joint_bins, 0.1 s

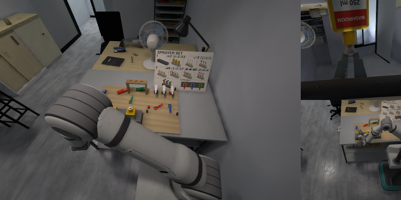R joints -80 47 110 -114 80 -21, 361 553 955, 96 28 -1, -28 96 1, 10. Torso joints 463. Base. Camera -1 158 1489, 62 7 -78, 11 -99 0

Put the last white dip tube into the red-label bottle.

128 131 127 127 131 132 22 128 128 128 128
